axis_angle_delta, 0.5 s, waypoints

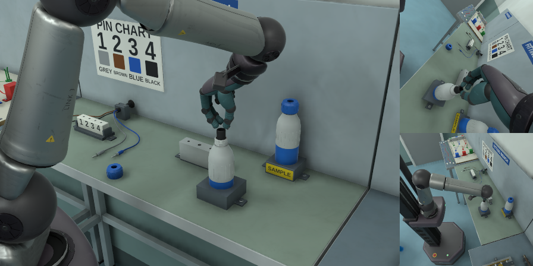R 505 48 193, 20 5 -98, -23 97 1, 7, tips 15 36 124, 24 58 125, 7 58 125, -10 40 66, -22 39 59. Base. Camera -33 -617 604, 52 72 -45, 80 -60 -3

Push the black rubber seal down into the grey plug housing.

position: 0.1 -0.1 -0.5; rotation: -0.26 0.79 0.56 14.4; gripper: 0.1; thumb: 0.0 0.5 -0.2; index: -0.1 -0.3 -0.1; middle: 0.0 -0.3 -0.1; ring: 0.0 0.1 -0.2; little: 0.0 0.0 -0.1
